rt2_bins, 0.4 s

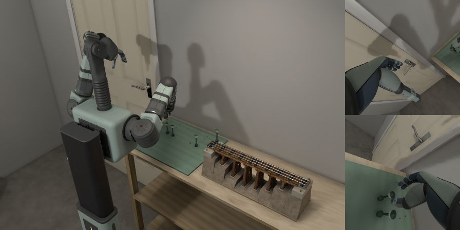R 570 80 962, 1 1 -100, 69 72 2, 34, tips 12 16 104, 20 63 105, 6 63 105, -9 34 55. L 482 328 1309, 0 0 -100, -100 0 0, 81, tips 13 10 103, 18 -89 104, 3 -89 105, -11 -90 102. Base. Camera -814 -1076 2092, 67 53 -52, 60 -80 -6

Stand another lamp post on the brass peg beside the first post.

0 128 127 113 125 129 128 179 128 133 128 128 124 128 128 124 128 128 128 128 128 128 128 128 128 128 0 128 128 128 128 128 128 128 128 128 128 128 128 128 128 128
